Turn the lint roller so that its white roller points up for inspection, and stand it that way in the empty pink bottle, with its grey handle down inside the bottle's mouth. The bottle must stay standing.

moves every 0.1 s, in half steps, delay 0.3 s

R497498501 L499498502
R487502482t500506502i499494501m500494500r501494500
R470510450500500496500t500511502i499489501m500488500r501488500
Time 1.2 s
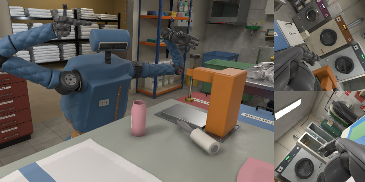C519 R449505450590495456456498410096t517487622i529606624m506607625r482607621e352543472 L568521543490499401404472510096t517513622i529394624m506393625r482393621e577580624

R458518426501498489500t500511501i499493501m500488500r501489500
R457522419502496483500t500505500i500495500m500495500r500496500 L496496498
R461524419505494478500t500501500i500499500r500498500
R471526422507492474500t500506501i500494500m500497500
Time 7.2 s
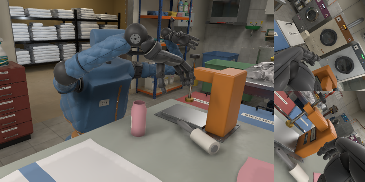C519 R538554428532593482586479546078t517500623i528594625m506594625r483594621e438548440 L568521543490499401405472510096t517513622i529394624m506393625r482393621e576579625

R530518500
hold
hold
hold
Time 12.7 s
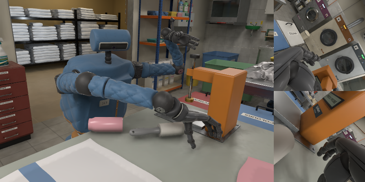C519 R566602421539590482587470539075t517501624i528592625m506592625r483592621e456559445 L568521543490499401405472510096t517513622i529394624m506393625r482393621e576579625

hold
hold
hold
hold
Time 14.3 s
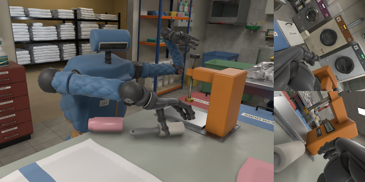C519 R536588425554583488570463560087t517495623i528598625m506598625r483598621e417557433 L568521543490499401405472510096t517513622i529394623m506393625r482393621e576579625

R390488517491466486500
R390488517491466486500
R390490517490466488500
R391488518489466490500
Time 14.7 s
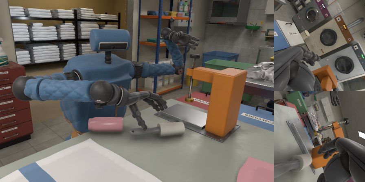C519 R512584429565576497549461578087t517495623i528598625m506598625r483598621e397564433 L568521543490499401405472510096t517513622i529394623m506393625r482393621e576579625

R391486518489466490500
R391488518490468493500
R391494515490466493500
R395500511492466494500
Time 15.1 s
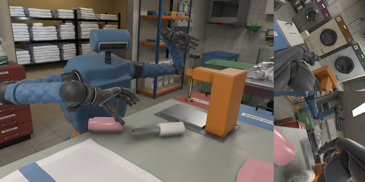C519 R489581433571569508525464590087t517495623i528598625m506598625r483598621e382570436 L568521543490499401405472510096t517513622i529394623m506393625r482393621e576579625

R414512505494474495500
R438520502496484498500
R465516502498490499500
hold
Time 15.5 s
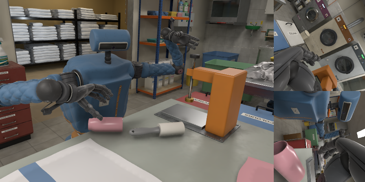C519 R467581436572566520501470595087t517495623i528598625m506598625r483598621e372574441 L568521543490499401405472510096t517513622i529394623m506393625r482393621e576579625

hold
hold
hold
R509514509499500502500
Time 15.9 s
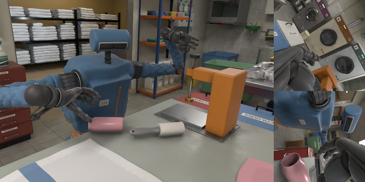C519 R460584437572565524495471596087t517495623i528598625m506598625r483598621e370575442 L568521543490499401405472510096t517513622i529394623m506393625r482393621e576579625

R518532518
R525544522
R527548521500500500500
R527548518
